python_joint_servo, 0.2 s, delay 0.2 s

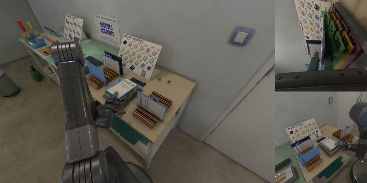R joints 27 65 119 27 -90 -94, 402 -353 859, 59 -81 -6, -12 -1 -99, 12. Torso joints 419. Base. Head -44 45. Camera -110 -58 1463, 50 -49 -71, -70 -72 0
arm.servo_j([0.472, 1.131, 2.077, 0.465, -1.570, -1.646])
arm.gripper.move(0.012)
torso.move(0.419)
base.move(0.000, 0.000, 0.000)
head.move(-0.773, 0.787)

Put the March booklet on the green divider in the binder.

arm.servo_j([0.467, 1.152, 2.133, 0.473, -1.640, -1.611])
